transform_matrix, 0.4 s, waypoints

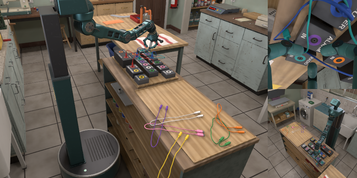R 661 246 985, -13 23 -97, -99 -2 13, 34, tips 0 -26 137, 22 12 137, -21 12 136. Base. Camera -180 -1329 1717, 34 77 -54, 92 -40 1
matrix: -0.010 -0.992 -0.129 0.661 -0.974 -0.020 0.227 0.246 -0.228 0.128 -0.965 0.985; gripper: 0.034; thumb: 0.000 -0.026 0.137; index: 0.022 0.012 0.137; middle: -0.021 0.012 0.136
base: 0.000 0.000 0.000

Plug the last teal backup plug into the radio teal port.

matrix: 0.018 -0.993 -0.121 0.661 -0.980 -0.042 0.197 0.247 -0.201 0.114 -0.973 0.982; gripper: 0.033; thumb: 0.000 -0.024 0.137; index: 0.020 0.012 0.137
